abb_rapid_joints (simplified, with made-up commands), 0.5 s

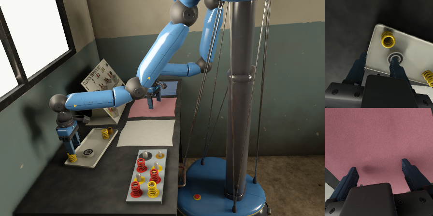R joints -36 4 97 0 -101 36, 390 10 830, 0 0 -100, 0 -100 0, 94. L joints 44 34 63 0 -98 -22, 480 597 891, -1 0 -100, 37 -93 0, 52. Torso joints 725. Base. Camera -333 1206 1545, 43 -77 -48, -89 -44 -9
T_ROB_R: MoveAbsJ [-36.1,4.3,96.7,0.0,-101.0,36.1], v10, fine, tool0;
T_ROB_R: g_MoveTo 94.0;
T_ROB_L: MoveAbsJ [43.5,34.3,63.3,-0.2,-98.0,-21.8], v10, fine, tool0;
T_ROB_L: g_MoveTo 51.6;
Set_torso [724.7];
Set_base [0.0,0.0,0.0];

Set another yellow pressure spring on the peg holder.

T_ROB_L: MoveAbsJ [40.7,39.9,51.0,0.0,-91.1,-19.0], v100, fine, tool0;
Set_base [0.2,0.0,0.0];
